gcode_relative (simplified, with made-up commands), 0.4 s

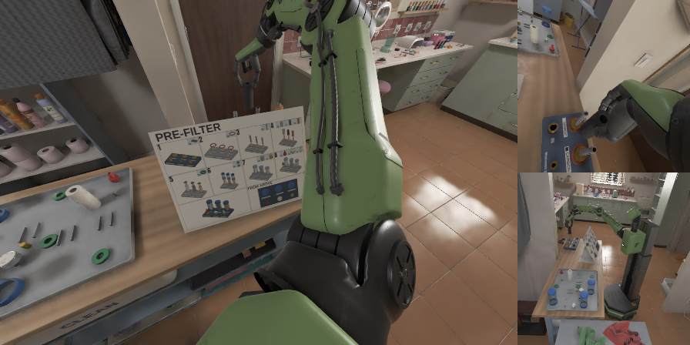R 568 -528 258, -1 2 -100, 92 38 0, 30, tips 15 25 124, 24 70 125, 6 70 125, -10 43 56. Base. Head -49 48. Camera 102 -60 514, 44 -50 -75, -75 -66 0

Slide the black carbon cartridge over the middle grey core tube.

G91 G1 X-3.2 Y-41.4 Z-5.7 A-0.8 B-0.3 C-7.9 S15.4
